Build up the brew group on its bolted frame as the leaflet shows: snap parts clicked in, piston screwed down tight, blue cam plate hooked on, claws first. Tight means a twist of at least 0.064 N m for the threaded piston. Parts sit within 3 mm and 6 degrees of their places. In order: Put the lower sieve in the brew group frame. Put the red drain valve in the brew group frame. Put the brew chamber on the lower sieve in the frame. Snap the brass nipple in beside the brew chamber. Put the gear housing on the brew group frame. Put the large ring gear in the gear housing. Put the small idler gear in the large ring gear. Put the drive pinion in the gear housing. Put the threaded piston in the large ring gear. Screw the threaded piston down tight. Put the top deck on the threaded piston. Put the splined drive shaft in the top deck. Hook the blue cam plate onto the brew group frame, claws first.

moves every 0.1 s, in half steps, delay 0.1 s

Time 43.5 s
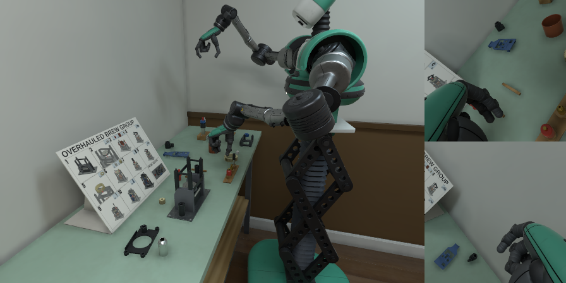C521 R496507577500600500400500494041t515508617i515585618m506543574r490540566l479539559e570508627 L511599493504600506576501436031t515476624i523431625m506429624r490460565l478461559e557536395

L532578535515482488500t499507501i501495501m500497501r500500501l500500501
L522562522509488493500r500500501
L511534510
Lt500504501
hold
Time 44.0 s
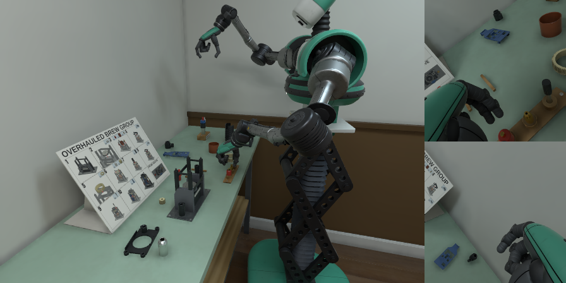C521 R496507577500600500400500494041t515508617i515585618m506543574r490540566l479539559e570508627 L518615501511598517585500447032t515476624i524429625m506429625r490460566l479461559e559547401

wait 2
L496512499
L494524500
L496530501
L498528499e498506506
L501526498e499506504
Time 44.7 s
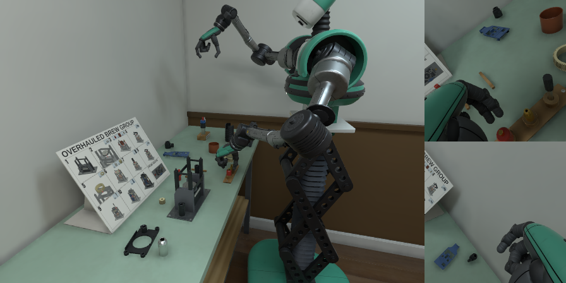C521 R496507577500600500400500494041t515508617i515585618m506543574r490540566l479539559e570508627 L517618501511598517585500447034t515478625i524429625m506429625r490460566l479461559e559549402

L500524500e501508504
L502516501e501508503
R500498500 Le500502500
hold
Lt500496500i500503500m500502500
